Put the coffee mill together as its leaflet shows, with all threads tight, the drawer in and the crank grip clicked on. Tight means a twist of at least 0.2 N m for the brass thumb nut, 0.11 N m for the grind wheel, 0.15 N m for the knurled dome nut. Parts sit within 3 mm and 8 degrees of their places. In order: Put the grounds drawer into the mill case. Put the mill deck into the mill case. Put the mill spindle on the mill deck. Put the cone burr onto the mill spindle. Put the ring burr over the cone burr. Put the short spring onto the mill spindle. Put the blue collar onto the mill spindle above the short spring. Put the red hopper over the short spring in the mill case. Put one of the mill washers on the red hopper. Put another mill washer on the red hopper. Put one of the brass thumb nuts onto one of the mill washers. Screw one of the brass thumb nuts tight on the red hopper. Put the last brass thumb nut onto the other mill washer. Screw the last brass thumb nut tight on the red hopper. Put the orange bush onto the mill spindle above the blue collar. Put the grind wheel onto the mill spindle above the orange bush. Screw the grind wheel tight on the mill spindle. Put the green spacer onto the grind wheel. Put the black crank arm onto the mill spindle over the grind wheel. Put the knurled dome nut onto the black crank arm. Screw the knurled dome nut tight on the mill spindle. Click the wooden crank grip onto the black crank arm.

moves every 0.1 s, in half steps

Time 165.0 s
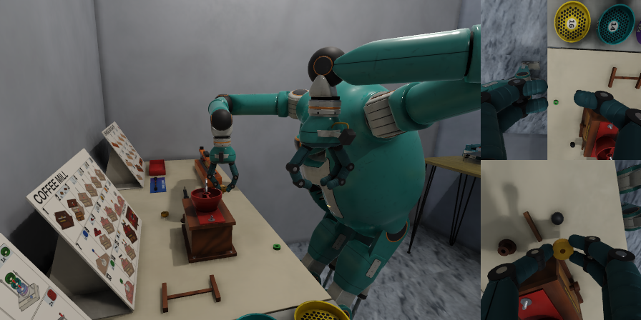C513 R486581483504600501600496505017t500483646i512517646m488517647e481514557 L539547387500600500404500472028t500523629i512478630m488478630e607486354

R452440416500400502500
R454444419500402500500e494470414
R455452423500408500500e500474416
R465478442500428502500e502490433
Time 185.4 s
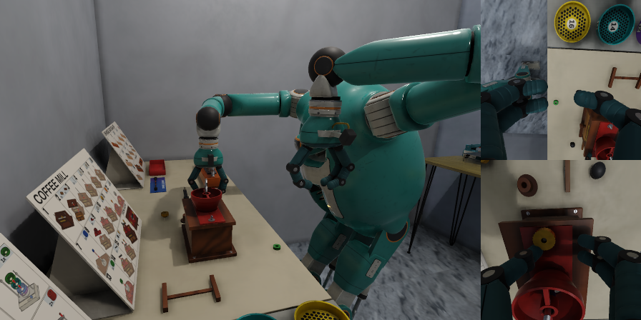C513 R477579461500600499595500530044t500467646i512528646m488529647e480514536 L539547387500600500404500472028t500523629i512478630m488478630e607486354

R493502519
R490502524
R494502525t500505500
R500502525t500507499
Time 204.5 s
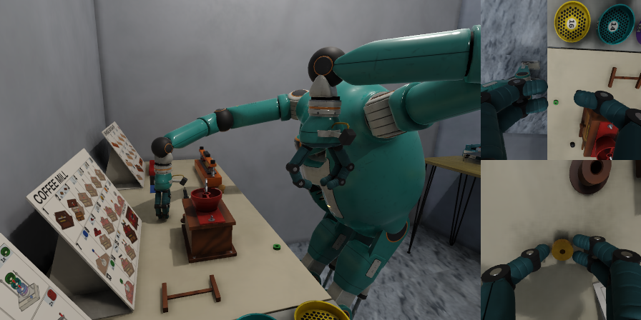C513 R435606484501600498501498400027t500478645i512522646m488522646e482529540 L539547387500600500404500472028t500523629i512478630m488478630e607486354

Rt500505500i500496500m500496500
Rt500505500i500496500m500496500
Rt500505500i500496500m500496500
Rt500499500i500496500m500501500
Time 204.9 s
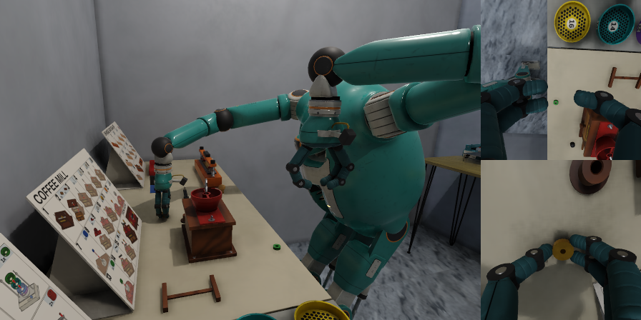C513 R435606484501600498501498400019t500482646i512519647m488519647e482529540 L539547387500600500404500472028t500523629i512478630m488478630e607486354

Rt500502499i500499500m500499500
Rt500506498i500497499m500496499
R500496500t500508498
R501472494500502500500t500506498
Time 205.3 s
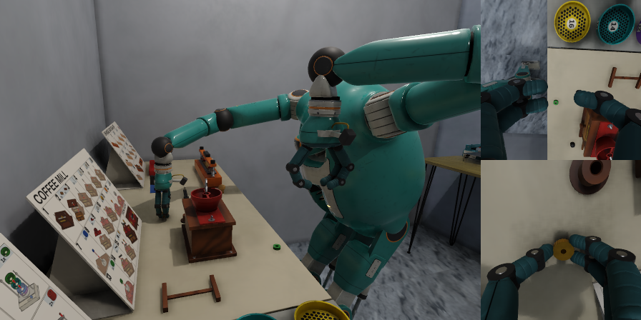C513 R435606484501600498501498400018t500483645i512518647m488519647e482528540 L539547387500600500404500472028t500523629i512478630m488478630e607486354

R502444484500504500500i500496498
R507428456500512500500m500495498
R514426427500520500500e498460450
R519424406500524500500e501458428
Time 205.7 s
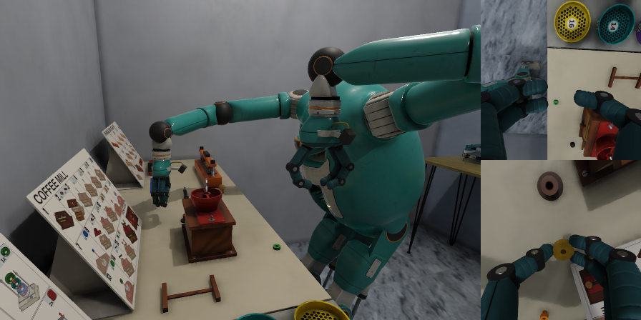C513 R437590472500600498490498400018t500483645i512518646m488518646e481521535 L539547387500600500404500472028t500523629i512478630m488478630e607486354

R522428402500526500500m500496499e510464418
R532428403500526500500t500506498e516464419
R541428407500526500500e518462426
R556434415500526500500e517466440
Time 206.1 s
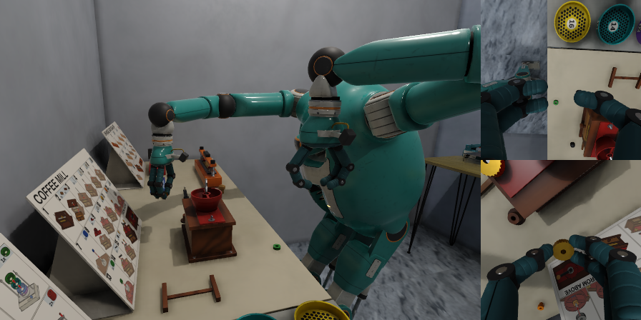C513 R445575452500600498471498404018t500483645i512518646m488518646e484513518 L539547387500600500404500472028t500523629i512478630m488478630e607486354

R569434420500524500500e516464452
R579436429500522500500
R587442437500522500500
R591446440498522500500
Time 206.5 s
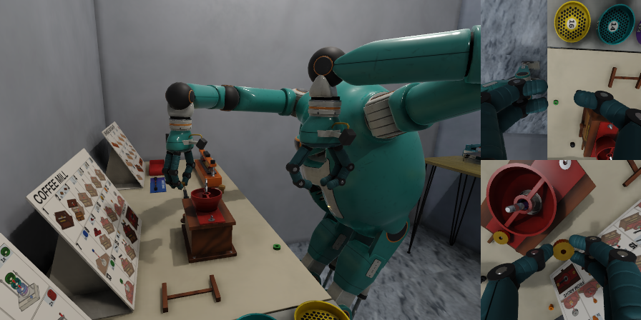C513 R462561437499600498455498411018t500483645i512518646m488518646e487506509 L539547387500600500404500472028t500523629i512478630m488478630e607486354

R592456442498520500500
R582488450500518500500
R568522459500516498500
R544548472500512498500e512518478
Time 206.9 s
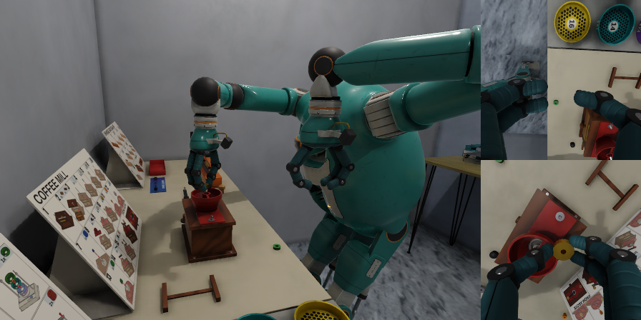C513 R479561427499600498444498417018t500483645i512518646m488518646e491504502 L539547387500600500404500472028t500523629i512478630m488478630e607486354

R522560485
R509556496
R502546499i500496499m500495498
R500526500
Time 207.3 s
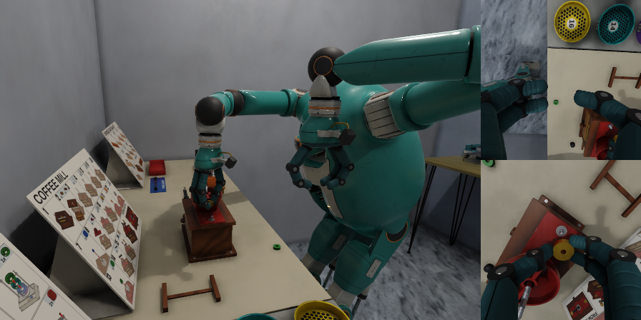C513 R481572426499600499443498418018t500483645i512518646m488518646e492510501 L539547387500600500404500472028t500523629i512478630m488478630e607486354

Rt500507498i500495499
Rm500495499
hold
hold
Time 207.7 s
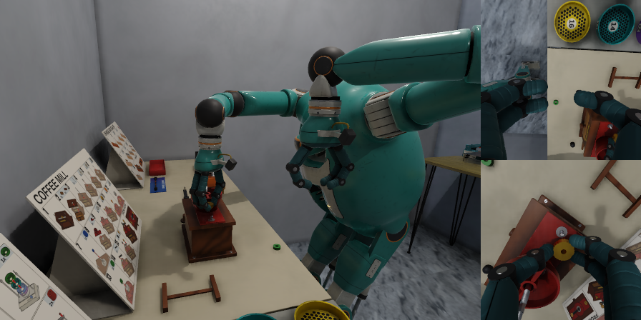C513 R481573426499600498443498418018t500483645i512518646m488518646e492510501 L539547387500600500404500472028t500523629i512478630m488478630e607486354

hold
R507514496
R513526491502502499500
R512526493
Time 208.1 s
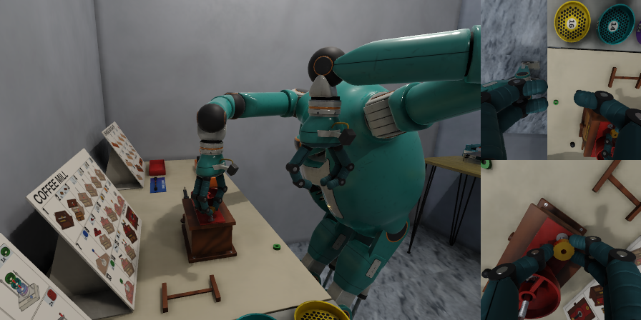C513 R483576424500600499442499418018t500483645i512518646m488518647e492512499 L539547387500600500404500472028t500523629i512478630m488478630e607486354

R505520497
R500516500
R500512500500506500500
R500506498500538500500t500506498i500496499
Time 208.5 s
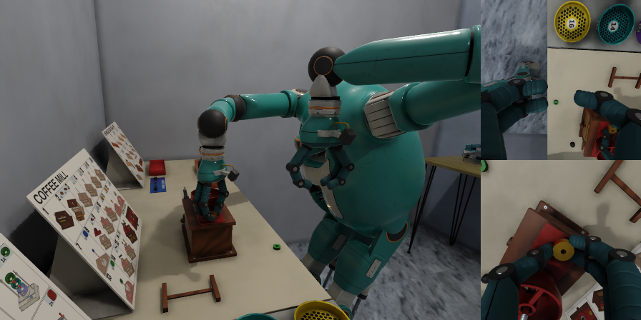C513 R483579424500600499438499422017t500483646i512518646m488518646e493514499 L539547387500600500404500472028t500523629i512478630m488478630e607486354

R500504498498572500500e500498500
R500504498498590500500t500507497i500495498
R500504498500594500500t500508497m500494498
R500504498500594498500
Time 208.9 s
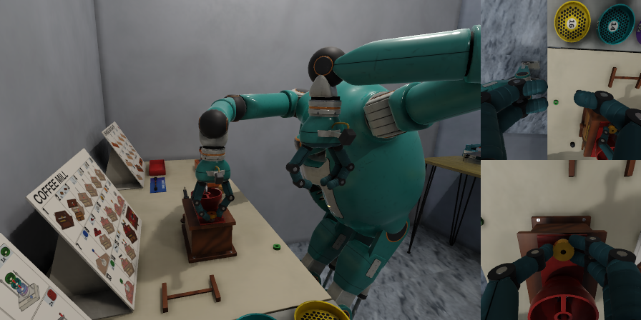C513 R483579424499600500403499475017t500483645i512517646m488518646e493514498 L539547387500600500404500472028t500523629i512478630m488478630e607486354

R500502498500588498500i500495499e503498497
R500502500500556500500
hold
R500502500500504500500
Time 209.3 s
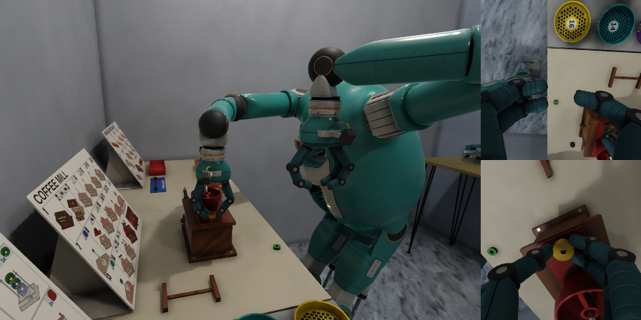C513 R483579423499600500400499509017t500483645i512518646m488518646e494514498 L539547387500600500404500472028t500523629i512478630m488478630e607486354

hold
Rt500506498i500496499m500496499
R500504500500502500500t500502500i500499500m500499500
R500504500500504500500t500499500i500501500m500501500
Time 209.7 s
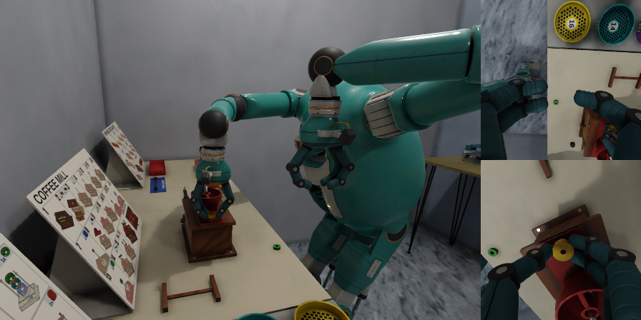C513 R483579423499600500401499510018t500483646i512518646m488518646e494514497 L539547387500600500404500472028t500523629i512478630m488478630e607486354

R500504502500498500500t500498500i500502500m500502500
R500502502500488500500t500497500i500504500m500503500
R498500500500470498500t500496500i500504500m500504500
R498498500500456498500t500489499i500510500m500509500
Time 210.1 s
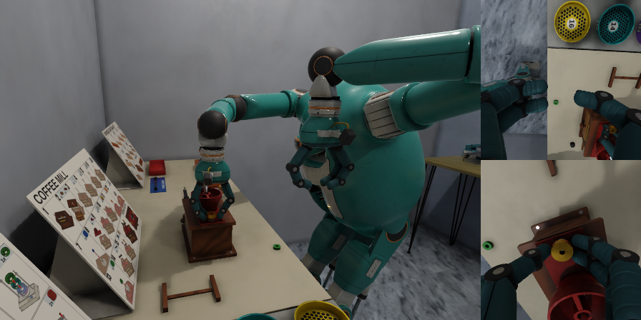C513 R483579424500600500400500495027t500478646i512522646m488522646e494514498 L539547387500600500404500472028t500523629i512478630m488478630e607486354

R498498500500454500500i500507500
R498498500500458500500t500493500i500505500
R498498500500474500500
hold
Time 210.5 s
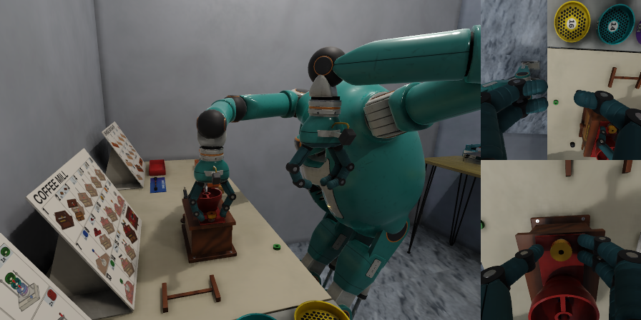C513 R483579424500600500404500471042t500470646i512529646m488529646e494514498 L539547387500600500404500472028t500523629i512478630m488478630e607486354

hold
R486500515
R471500526
R470500513
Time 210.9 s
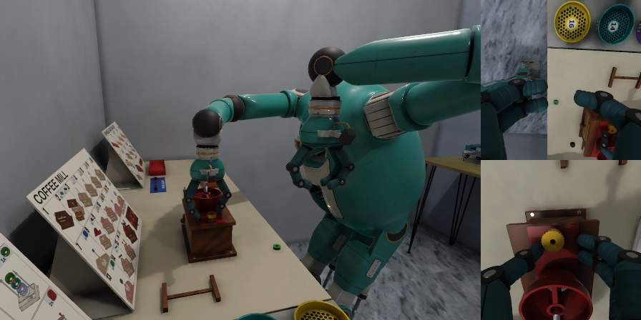C513 R479579427500600500404500471042t500470646i512529646m488529646e492514500 L539547387500600500404500472028t500523629i512478630m488478630e607486354

R482500489
R496500481
R509500482t500501500
R510500478t500504499
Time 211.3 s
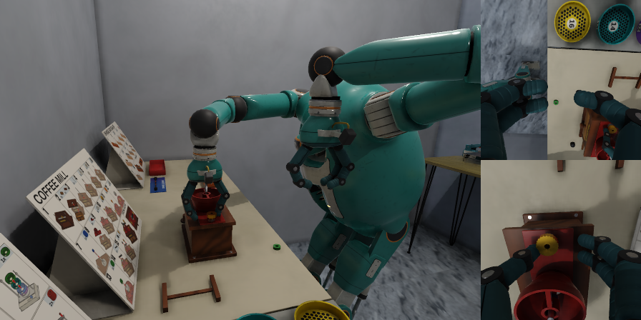C513 R479579424500600500404500470045t500466646i512529646m488529646e494515497 L539547387500600500404500472028t500523629i512478630m488478630e607486354

R506502475t500505499
R498500475t500506499
R493500478t500507499
R488500483t500508499
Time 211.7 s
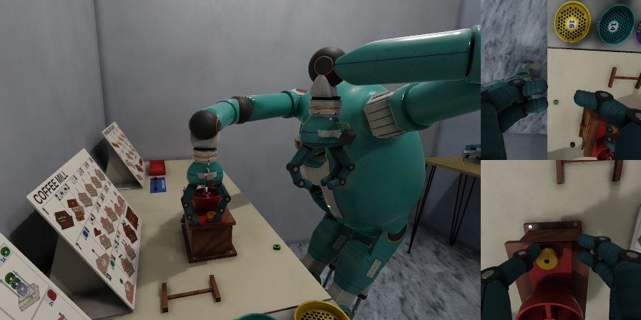C513 R479579419500600500404500471045t500467646i512529646m488529646e498515491 L539547387500600500404500472028t500523629i512478630m488478630e607486354

R482500487
R477500492t500508498
R471500499
R469500507t500507498
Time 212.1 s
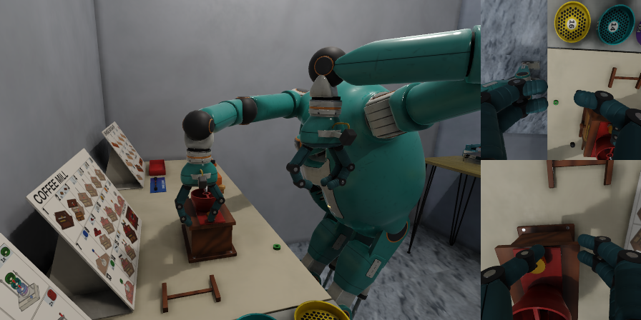C513 R475579417500600499404500471040t500472645i512529646m488529646e502515487 L539547386500600500404500472028t500523629i512478630m488478630e607486354

R472500514502500500500t500504499
R474500521t500503500
R484500523t500499501
R493502521t500497501
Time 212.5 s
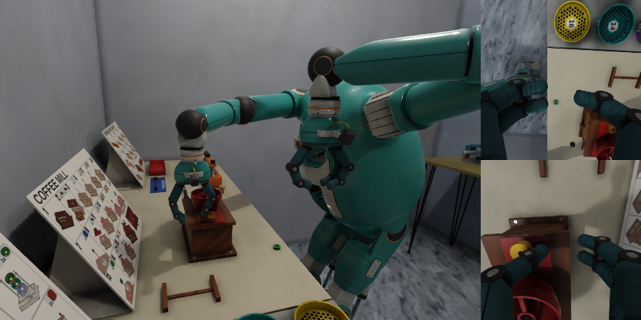C513 R471579420500600500404500471036t500476644i512529646m488529646e501515488 L539547387500600500404500472028t500523629i512478630m488478630e607486354

R500502518t500496501e474492531
R508500518t500495501e474492533
R516500518t500494501
R521500513t500493502
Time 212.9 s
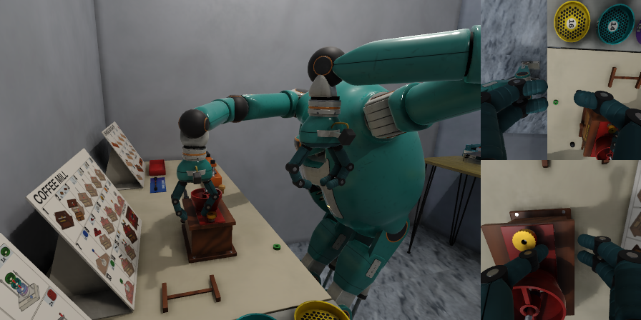C513 R472579425500600500404500471036t500476644i512529646m488529646e495514495 L539547387500600500404500472028t500523629i512478630m488478630e607486354

R527500509t500491502
R527500500t500490502
R524502494t500491501
R522500485t500493501
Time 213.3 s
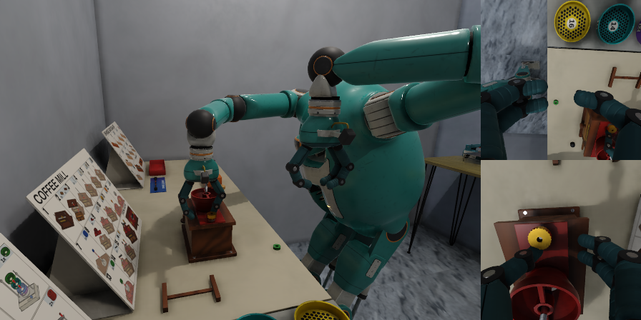C513 R476579426500600501404500471044t500467646i512529646m488529646e493514498 L539547387500600500404500472028t500523629i512478630m488478630e607486354

R520500478
R514500477
R505500479t500502500
R501500480t500503499
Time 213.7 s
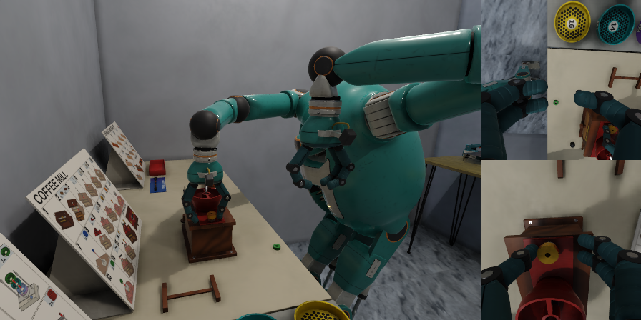C513 R479579421500600500404500471048t500464647i512529646m488529646e496515494 L539547387500600500404500472028t500523629i512478630m488478630e607486354

R496500481t500505499
R492500482t500506499
R485500486t500507499
R479500493t500507499
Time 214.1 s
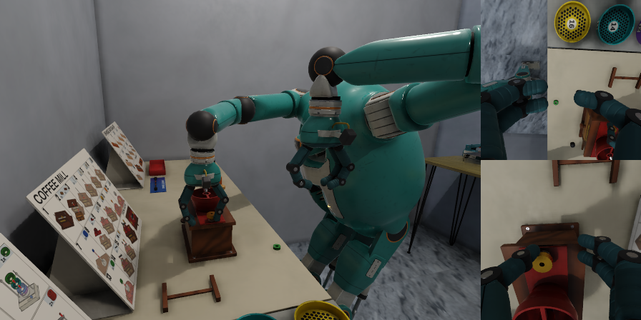C513 R477579417501600500404501471046t500465646i512529646m488529646e501515488 L539547387500600500404500472028t500523629i512478630m488478630e607486354

R474500498t500508499
R470500505t500509499
R470500513t500509499
R474500521t500506499
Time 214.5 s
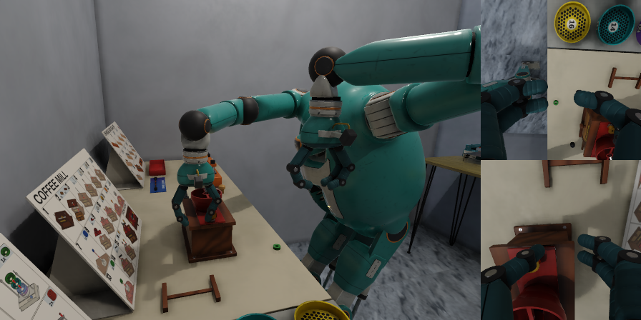C513 R473579417500600500404500472038t500474645i512529646m488529646e503515485 L539547386500600500404500472028t500523629i512478630m488478630e607486354

R477502527t500504499
R492502523
R500500518t500498500
R501500513t500496501
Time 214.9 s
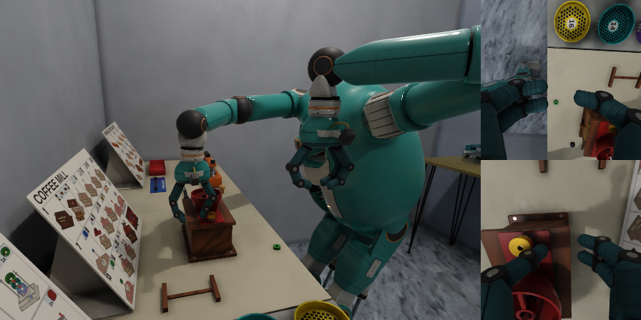C513 R471579422500600500404500471036t500475645i512529646m488529646e499515491 L539547387500600500404500472028t500523629i512478630m488478630e607486354

Rt500495501
Rt500494501
Rt500494501
R504500501t500493501
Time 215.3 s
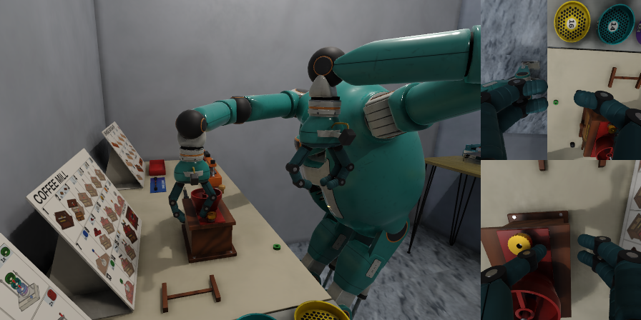C513 R470579423500600500404500471038t500474645i512529646m488529646e498515492 L539547387500600500404500472028t500523629i512478630m488478630e607486354

R511500507t500493501
R518500513t500492501
R524500512t500491501e481492526
R527502509
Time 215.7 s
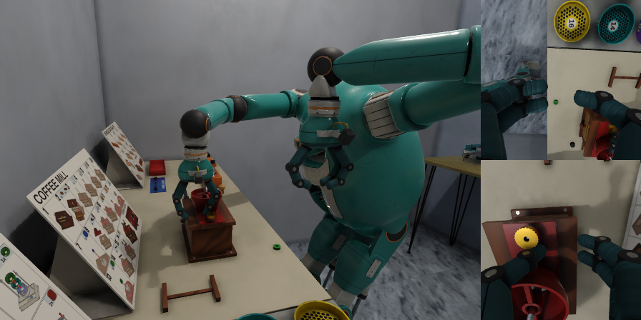C513 R473579426500600500404500471040t500472645i512529646m488529646e494514496 L539547387500600500404500472028t500523629i512478630m488478630e607486354

R529500499t500491501
R524500494t500492501
R520500486t500496501
R516500483
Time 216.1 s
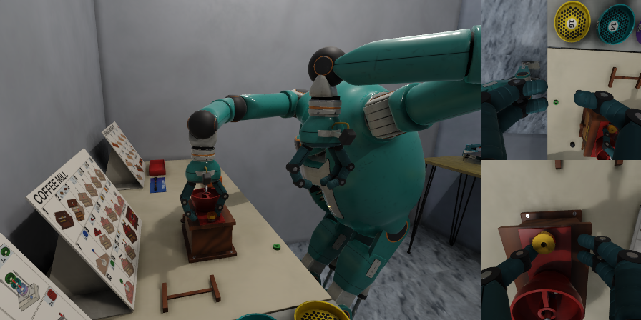C513 R478579424500600500404500471049t500463646i512529646m488529646e494514497 L539547387500600500404500472028t500523629i512478630m488478630e607486354

R511498480t500502500
R507498481t500504500
R503500480t500505500
R496502481t500506500
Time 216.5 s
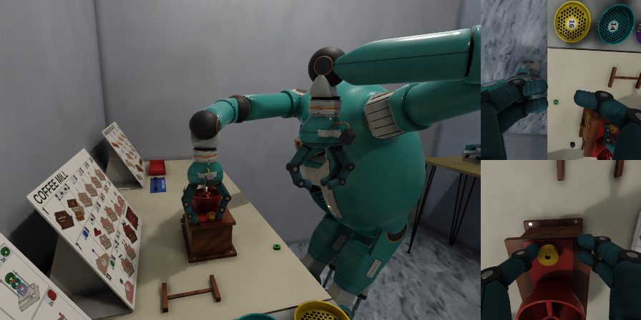C513 R479579420500600500404500471047t500465646i512529646m488529646e497514493 L539547387500600500404500472028t500523629i512478630m488478630e607486354

R490502481t500506499
R485500486t500507499
R480500491
R474500498t500508499
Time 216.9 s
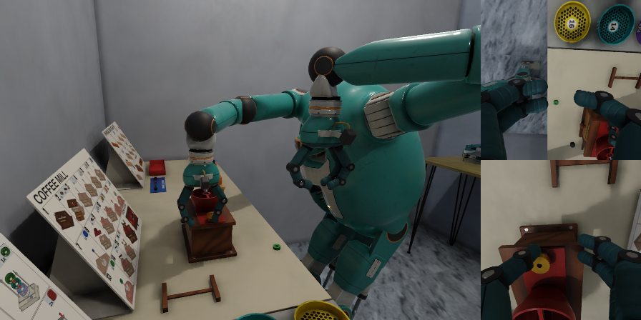C513 R477579417501600500404501471045t500466646i512529646m488529646e502515487 L539547387500600500404500472028t500523629i512478630m488478630e607486354

R472500506t500508498
R470500513t500508498
R475500519
R477500527t500504499
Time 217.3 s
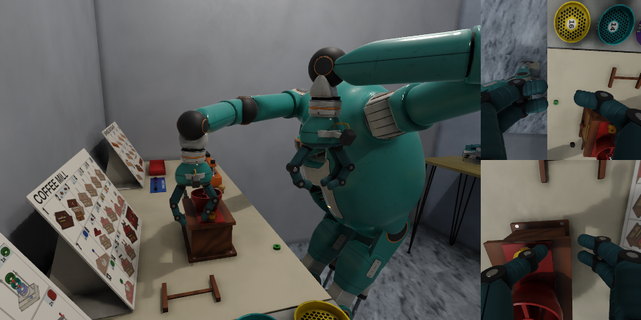C513 R471579419500600500404500472036t500475644i512529646m488529646e503515486 L539547387500600500404500472028t500523629i512478630m488478630e607486354

R490502524t500499500
R499502520t500498501
R508500518t500496501
R514500520t500495501
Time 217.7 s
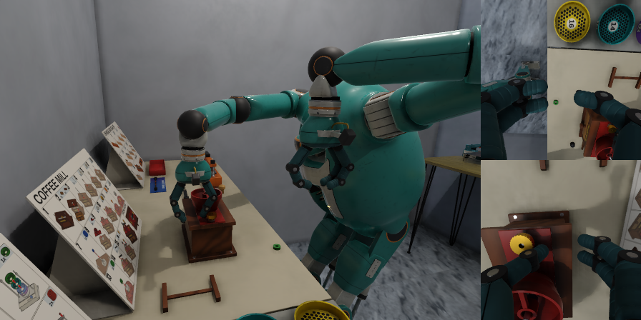C513 R471579423500600500404500471035t500476644i512529646m488529646e497515493 L539547387500600500404500472028t500523629i512478630m488478630e607486354

R520500517t500493501
R524502510t500492502
R527502500t500491502
R526500494t500490502e500494502
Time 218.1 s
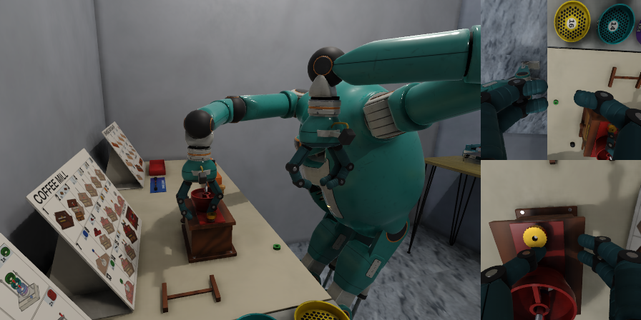C513 R475579426500600501404500471040t500472645i512529646m488529646e493515498 L539547387500600500404500472028t500523629i512478630m488478630e607486354

R524500487
R519500480
R514502477
R508500477t500501500
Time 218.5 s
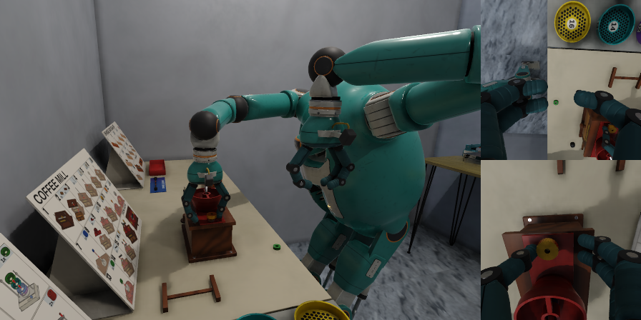C513 R479580422500600501404500471048t500464646i512529646m488529646e495515495 L539547387500600500404500472028t500523629i512478630m488478630e607486354

R501498478t500503499
R496500481t500505499
R492500484t500506499
R491500486t500506499
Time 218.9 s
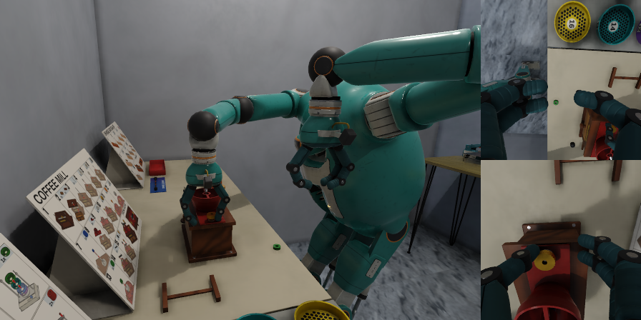C513 R478579418500600500404501471047t500465646i512529646m488529646e499515490 L539547387500600500404500472028t500523629i512478630m488478630e607486354

R501500488t500507499
R514500493t500508499
R524500512
R525500533t500501500
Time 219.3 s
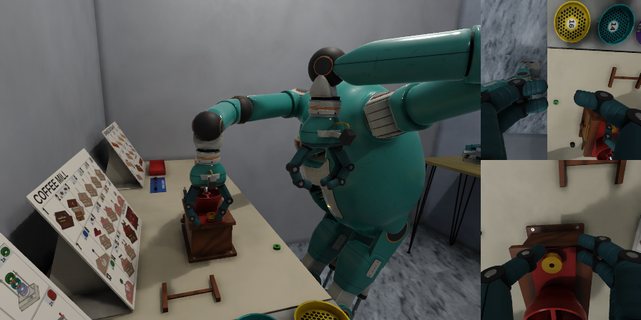C513 R481579418500600500404500471040t500472645i512529646m488529646e499515490 L539547387500600500404500472028t500523629i512478630m488478630e607486354

R514498536t500498500
R504496526
hold
hold
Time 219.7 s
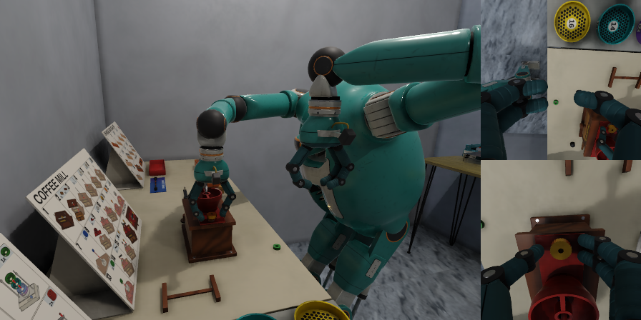C513 R483579424500600500404500471041t500470645i512529646m488529646e494515497 L539547387500600500404500472028t500523629i512478630m488478630e607486354

R500500500
hold
hold
hold
R486502515
